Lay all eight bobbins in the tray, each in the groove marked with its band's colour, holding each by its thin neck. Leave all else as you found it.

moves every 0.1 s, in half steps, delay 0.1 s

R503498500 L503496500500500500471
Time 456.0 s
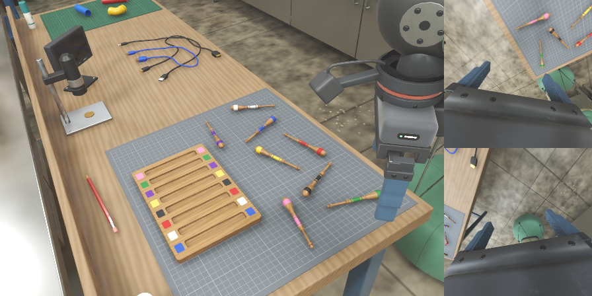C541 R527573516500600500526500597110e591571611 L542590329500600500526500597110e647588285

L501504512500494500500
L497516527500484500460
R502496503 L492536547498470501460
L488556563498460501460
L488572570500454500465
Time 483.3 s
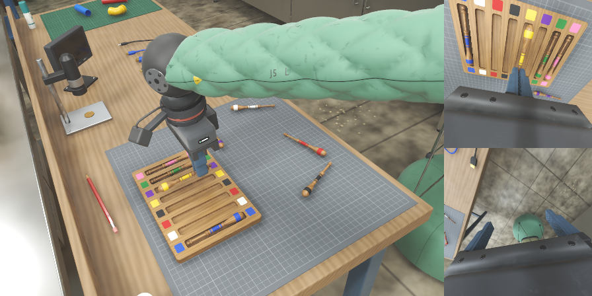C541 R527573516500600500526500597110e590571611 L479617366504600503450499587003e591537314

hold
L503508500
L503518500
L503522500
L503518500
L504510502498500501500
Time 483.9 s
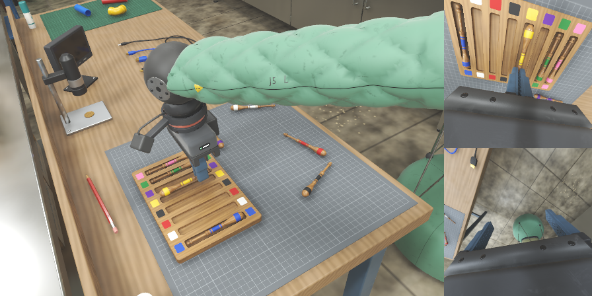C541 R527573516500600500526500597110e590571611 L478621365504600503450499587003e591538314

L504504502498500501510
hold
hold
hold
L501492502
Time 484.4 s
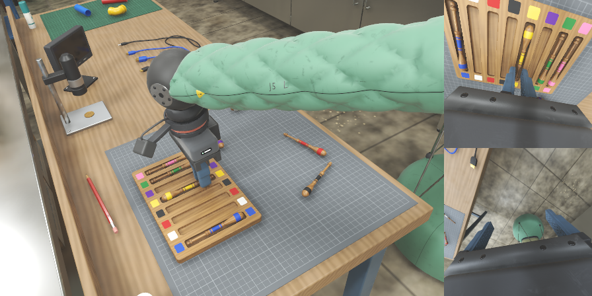C541 R527573516500600500526500597110e590571611 L479623366504600503450500587013e590538314

L503480500
L507466503500504500500
L529458516500522500500
L555456537498544501503
L587464556500570503500e527510476
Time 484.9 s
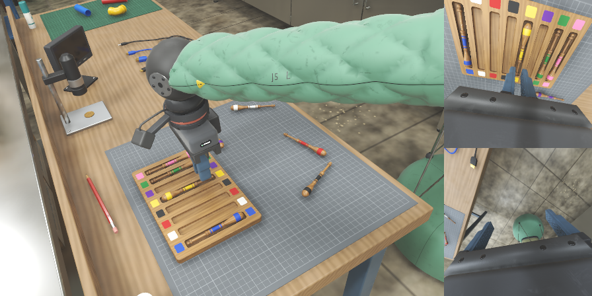C541 R527573516500600500526500597110e590571611 L480618367504600502456500590013e592537313

L609478570500590503504e532522470
L619494575500598503500e532528470
L619502578500600503503e525524477
L615508575501596502500e521524481
L602512567501584502503
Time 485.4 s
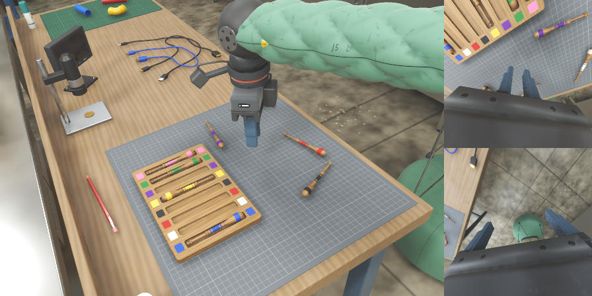C541 R527573516500600500526500597110e590571611 L506614384501600499529500596021e603543304

L579514552503564500500
L553514533503544500500
L527512518502522499500
L512508506
L504502502
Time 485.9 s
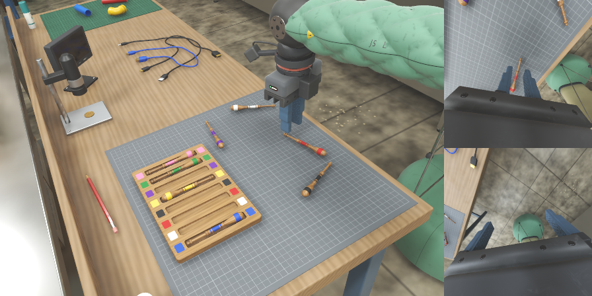C541 R527573516500600500526500597110e590571611 L523618395499600500572500570024e607547301

L503498500500500500500
hold
hold
L503512500
L503528500
L503532500
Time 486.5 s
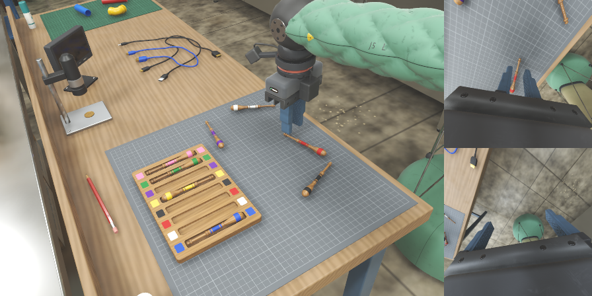C541 R527573516500600500526500597110e590571611 L523619395500600500572500569024e607547301

L501524502
L503516500
L503506500500500500476
hold
hold
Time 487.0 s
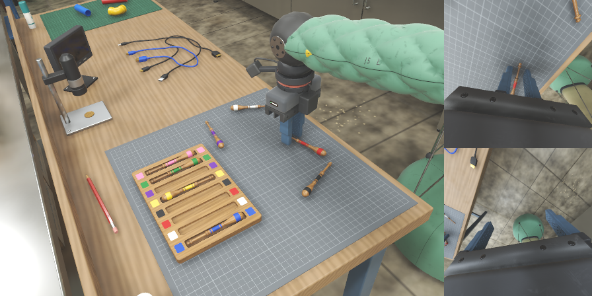C541 R527573516500600500526500597110e590571611 L523626395500600500572500569023e606548301

hold
L503494500
L503482500
L499466498500504500500
L486448483500524500500e497496502
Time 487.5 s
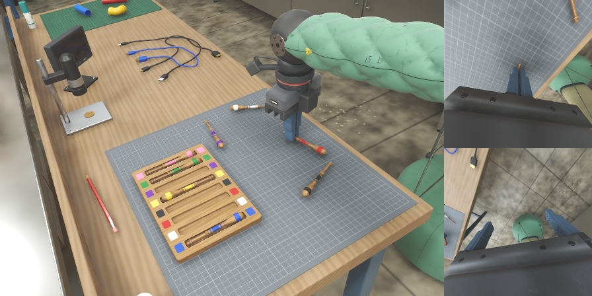C541 R527573516500600500526500597110e590571611 L523624395500600500572500569003e606548301

L467442464500548500500
L452452446501570502500
L442470436501582502500
L436482430501588502500
L436490430501590502500e484500509
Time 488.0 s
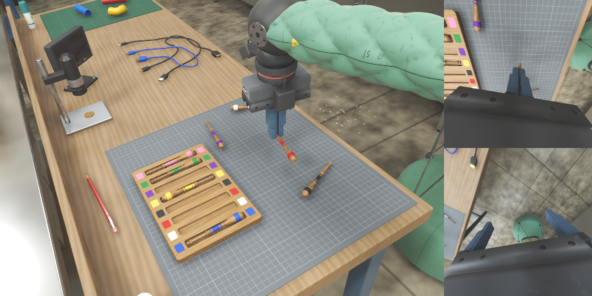C541 R527573516500600500526500597110e590571611 L512614383500600502597499523003e608549300

L437496432503590500500e480504509
L439502431503590500500e478496513
L436502430503592500500e468490520
R504498502 L437504429501590502500
L440506432500588500500
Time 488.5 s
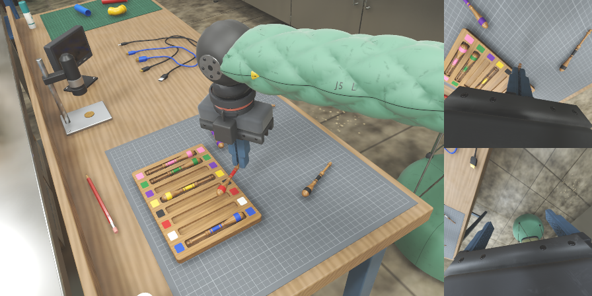C541 R527573516500600500526500597110e590571611 L495614365503600504584500446003e605550301

L451508444500572500500
L467506464500550500500
L486504480500526503500
L496500491498512501500
L502498499500504500500
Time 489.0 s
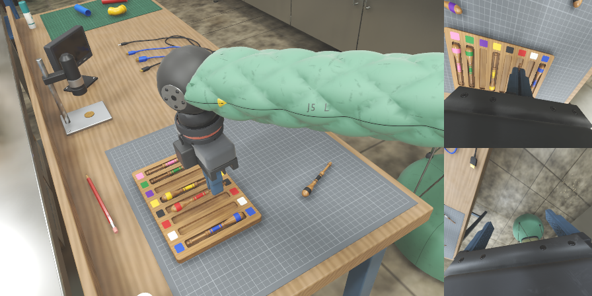C541 R527573516500600500526500597110e590571611 L486617354504600503550500414003e601548304

hold
hold
hold
L503508500
L503520500
L503524500
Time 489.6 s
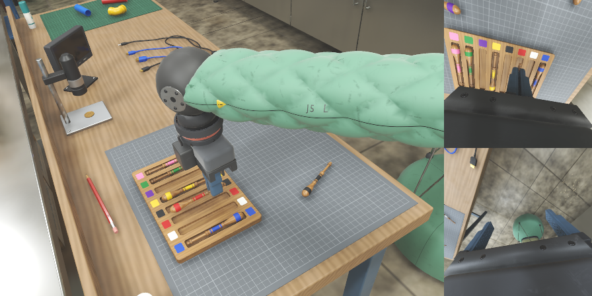C541 R527573516500600500526500597110e591571611 L485618354505600503550500413003e600548305

L501518502
L502508503
L504502502498500501510
hold
hold
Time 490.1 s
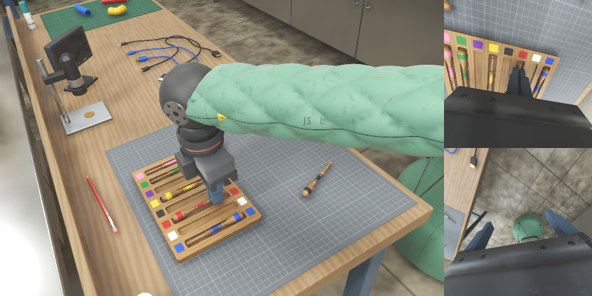C541 R527573516500600500526500597110e591571611 L485623354505600502550500413003e600549305

hold
L501494502
L503482500
L507468503
L533456511501494502500
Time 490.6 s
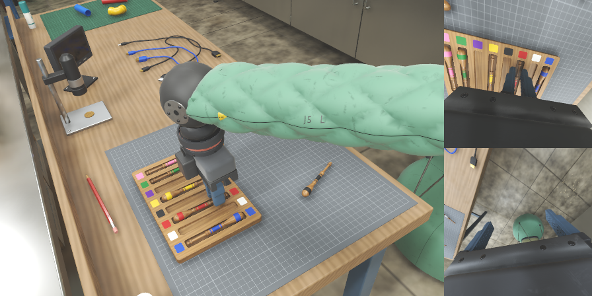C541 R527573516500600500526500597110e591571611 L485622354505600502550500413013e600548305

L562454522500486503503
L598466531500480503500e552538463
R503496500 L622478541498474501506e565556456
L633494543498472501500e564570459
L634502544498470501503e565574464
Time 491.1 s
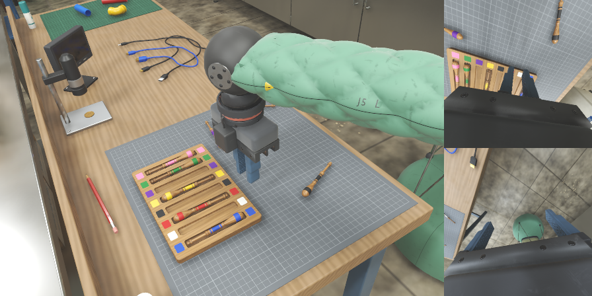C541 R528573516500600500526500597110e591571611 L503614360502600502561501420019e613556296

L629510543498472501500e556574472
L617514540497476500503
L588514531497482500500
L558514520499488498500
L533512511
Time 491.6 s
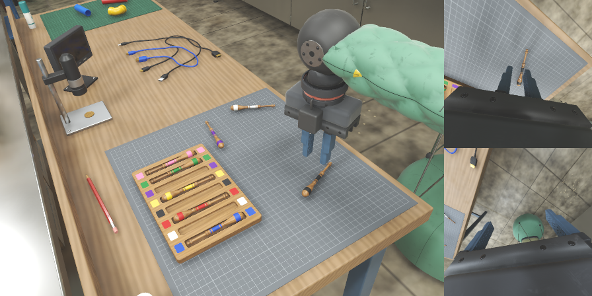C541 R527573516500600500526500597110e590571611 L532616370499600500577501436025e628577289

L515508504502496499500
L506502501500498500500
hold
hold
L504512502
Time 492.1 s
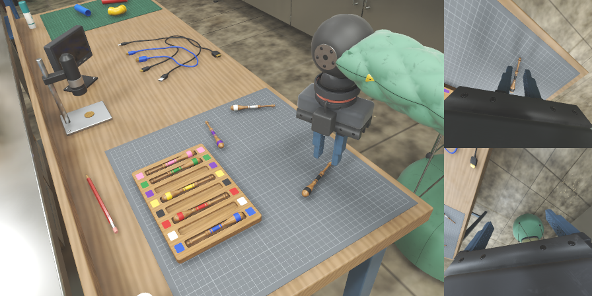C541 R527573516500600500526500597110e590571611 L536618371500600500579500438025e630580288

L503528500
L503534500
L503526500
L504516502
L501506502500500500476
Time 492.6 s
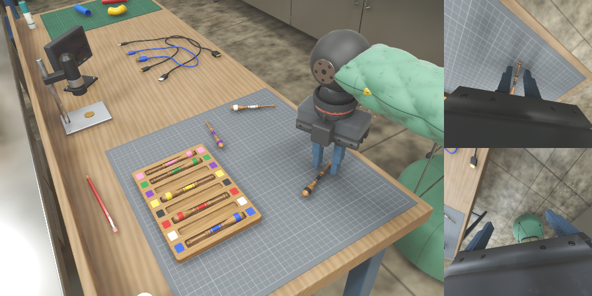C541 R527573516500600500526500597110e590571611 L536625371500600500579500438025e631581288

L501500502
hold
hold
L503494500
L503480500
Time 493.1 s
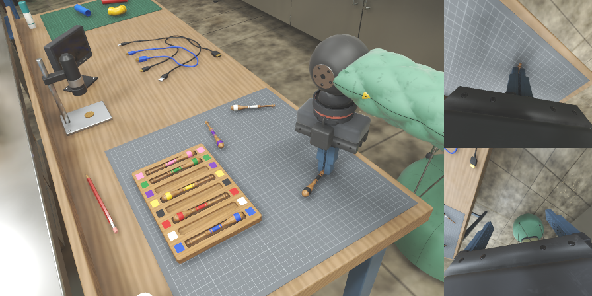C541 R527573516500600500526500597110e590571611 L536626371500600500579500438003e631581288

L497464500
L472448495500506500500
L439442490502514499500
L400450480502522499500e431396527
R502498503 L377468475502526499500e417390539
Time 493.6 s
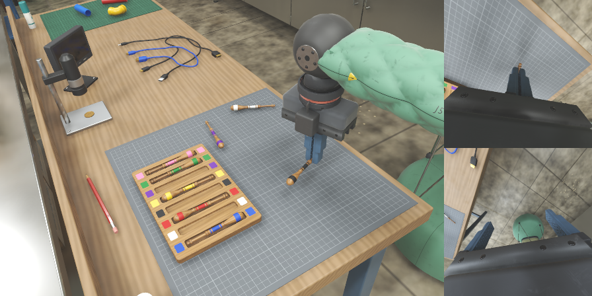C541 R527573516500600500526500597110e590571611 L527616369501600501575500433003e626574289

L363484472502528499500e407390552
L363496472502528499500e401402561
L368504473502528499500e400422566
R504496499 L379506475502526499500
L411510482500518500500
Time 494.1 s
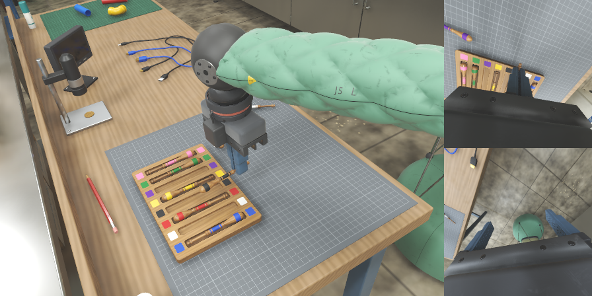C541 R527573516500600500526500597110e590571611 L493615362505600502556499417003e606550301

R503496500 L445508488501512502500
L477506495
L493502497
L502500499
hold
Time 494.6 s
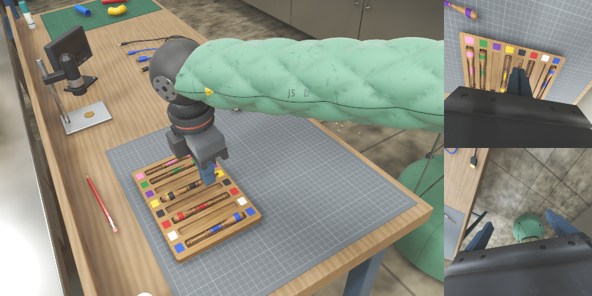C541 R528573516500600500526500597110e591571611 L482617360505600503550500413003e596545308

hold
hold
L503496500
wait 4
L504508499
L504518499
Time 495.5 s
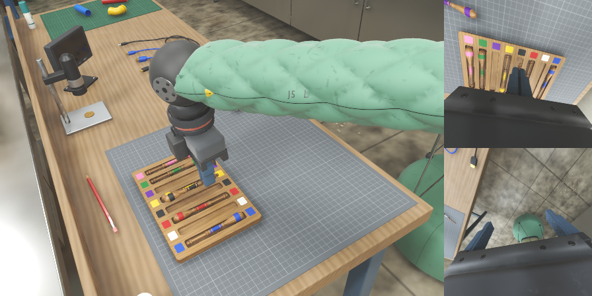C541 R527573516500600500526500597110e590571611 L482617360505600503550500413003e596545308

L502522499500502500500
L503518500
L503510500
L503502500498500501510
hold
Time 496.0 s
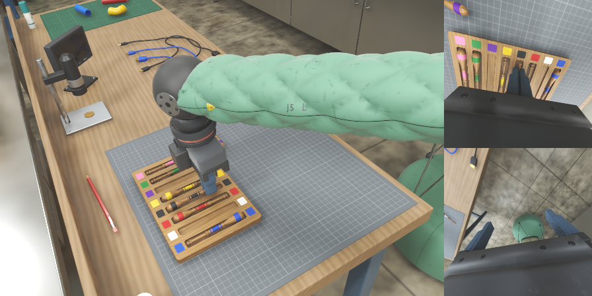C541 R527573516500600500526500597110e590571611 L482623359505600503549500413003e595546308

L504496502
hold
L503494500
L501482502
L502466506500496500500
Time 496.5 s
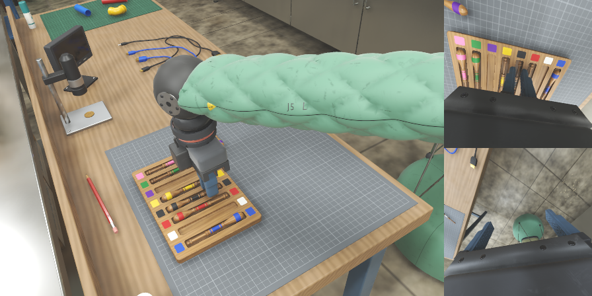C541 R527573516500600500526500597110e590571611 L482623359504600502549500413013e595546308

L502456530500476500500
L500454559498452501503
L497466593497428502500e457426557
R502498503 L497478610497412502504e448404576
L497488620497402502500e443410585
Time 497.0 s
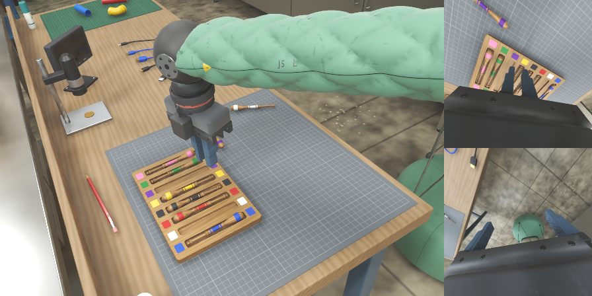C541 R527573516500600500526500597110e591571611 L481614373502600503578500438018e593538313

L497498620498400501503
L496506616498402501500
L497510613498406501503
L499512596497422500500
L501512563497446500500
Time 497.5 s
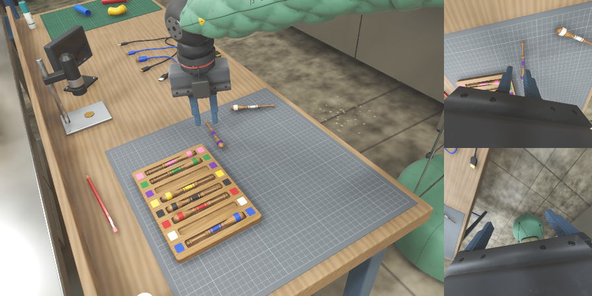C541 R527573516500600500526500597110e590571611 L480616402500600501598500518024e581519332

R504496499 L503510535500468500500
R503496498 L503506515501486502500
L503502505
L501498502500500500500
hold
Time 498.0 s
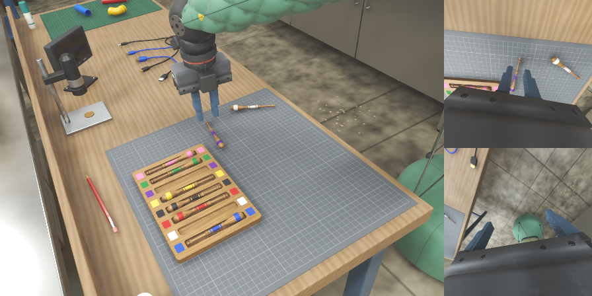C541 R527573516500600500526500597110e590571611 L480618409500600500593500537024e576515340

R502498503
L504496502
L504506502
L503520500
L503530500
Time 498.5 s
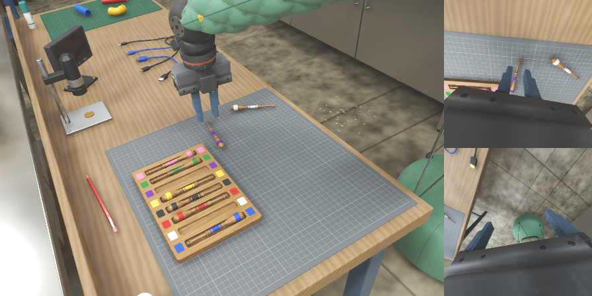C541 R527573516500600500526500597110e590571611 L480620409500600500593500537024e576516340

L503528500
L503520500
L503510500500500500476
hold
hold
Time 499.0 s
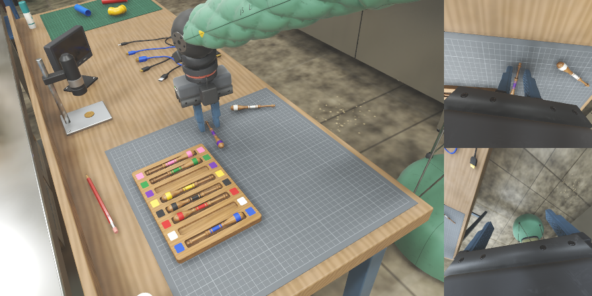C541 R527573516500600500526500597110e590571611 L480626409500600500593500537024e574518340

hold
hold
L501486502
L501472502
L501454487501516502500
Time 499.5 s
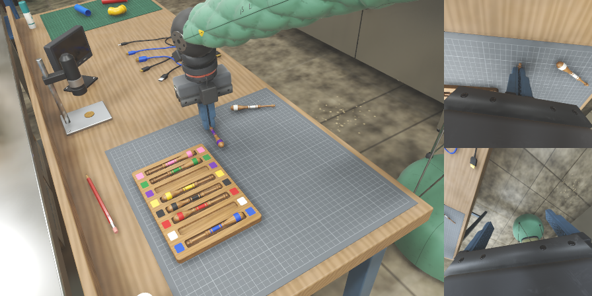C541 R527573516500600500526500597110e590571611 L479625409500600500593500537003e574518340

L498440467501538502500
L497446441501562502500
L493462424503582500500
L492480413503594498500
L492492410502598499500
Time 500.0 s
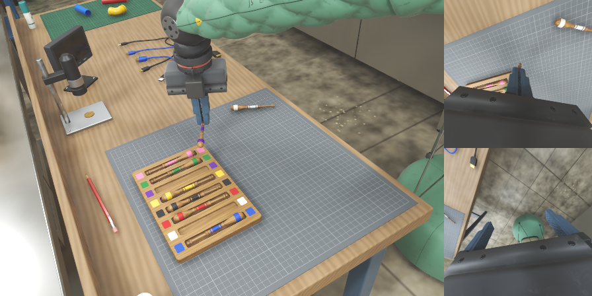C541 R528573516500600500526500597110e590571611 L478614396500600502599500489003e581521331

L492500413503596500500
L493504414502596499500
L494506423502586499500
L497508443502564499500
L500508466500540500500
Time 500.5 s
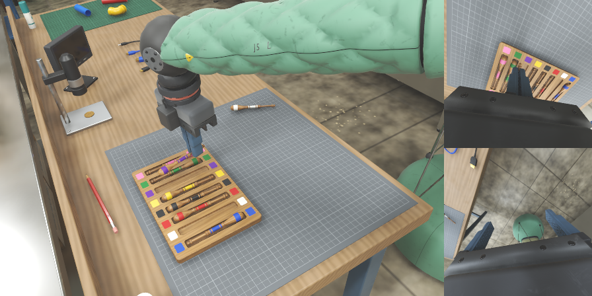C541 R527573516500600500526500597110e590571611 L476615375504600503561500420003e586532320

L501504484500520500500
hold
L502498499
L503498500498500501500
hold
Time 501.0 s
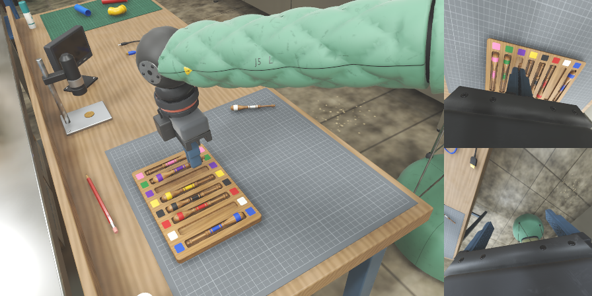C541 R527573516500600500526500597110e590571611 L475617371504600503550500413003e587535318

hold
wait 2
L502494503
hold
hold
L501496502
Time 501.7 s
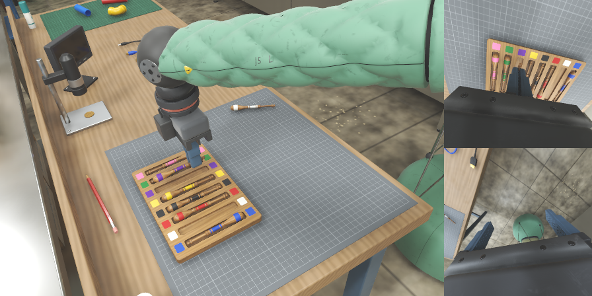C541 R527573516500600500526500597110e590571611 L475617372504600502550500413003e587535318

hold
hold
L503504500
L503516500
L503522500
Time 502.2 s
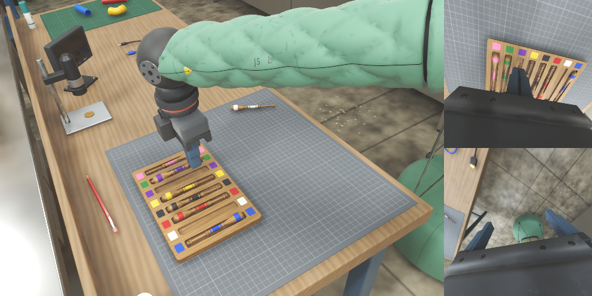C541 R527573516500600500526500597110e590571611 L475618372504600502550500413003e587535318

L503520500
L503512500
L503506500500502500510
hold
L503496500500500500500
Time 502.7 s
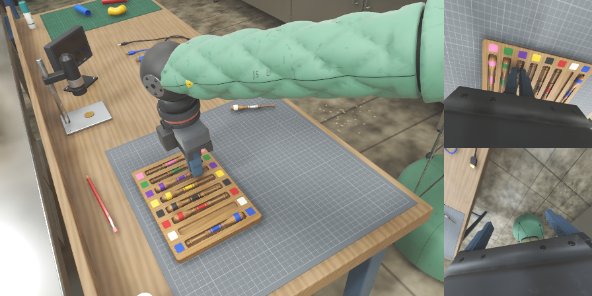C541 R527573516500600500526500597110e590571611 L475623371504600502549500413013e586536319

hold
hold
L503486500
L504472502
L516460518500504500500
L532454541498510501503
